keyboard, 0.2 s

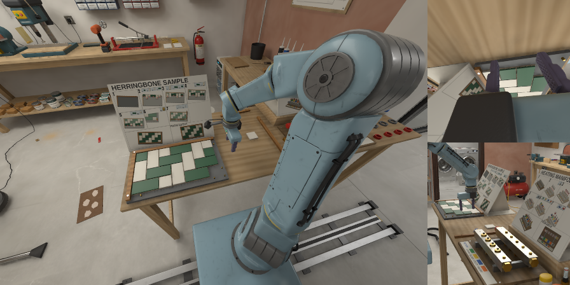R 66 455 446, -1 100 4, 26 4 -96, 58. Base. Head -15 47. Camera 534, 0 73 68, 100 0 0

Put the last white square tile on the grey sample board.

> d41 f1 w35 k1
